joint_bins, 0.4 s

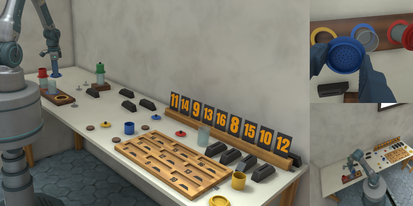R joints -38 24 130 12 20 42, 361 278 163, 4 12 -99, 26 96 13, 58. Torso joints 246. Base. Camera -262 -1631 740, 55 75 -37, 81 -58 3

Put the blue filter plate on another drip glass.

108 142 119 125 121 150 158 128 128 128 128
